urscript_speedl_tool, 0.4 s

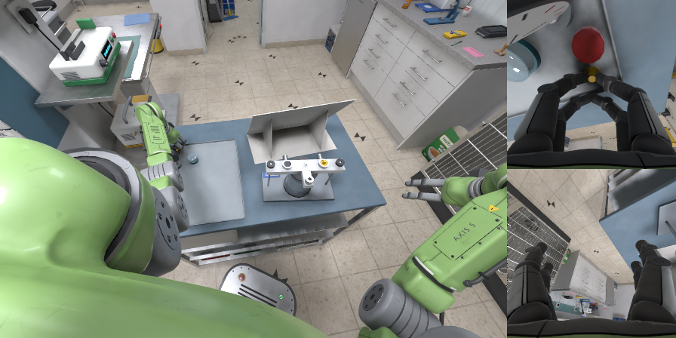R 504 481 215, 30 90 32, -89 15 42, 126, tips 18 -74 147, 18 74 147, -18 74 147, -18 -74 147. L -364 735 601, 6 98 20, -96 0 29, 7, tips 18 12 146, 18 -11 146, -18 -6 144, -18 6 144. Base. Head 23 57. Camera 761, 0 84 54, 100 0 0

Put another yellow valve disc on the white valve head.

speedl(in_tool([-0.001, -0.002, -0.004, 0.00, 0.00, 0.00]), a=5) # right
rq_move(0) # right
set_thumb([0.000, 0.000, 0.000]) # right
set_index([0.000, 0.000, 0.000]) # right
set_middle([0.000, 0.000, 0.000]) # right
set_ring([0.000, 0.000, 0.000]) # right
speedl(in_tool([-0.002, 0.001, -0.006, 0.00, 0.00, 0.00]), a=5) # left
rq_move(255) # left
set_thumb([0.000, -0.004, 0.001]) # left
set_index([0.000, 0.000, 0.000]) # left
set_middle([0.000, 0.002, 0.003]) # left
set_ring([0.000, -0.003, 0.003]) # left
set_base([0.000, 0.000, 0.000])
set_head([0.00, 0.00])
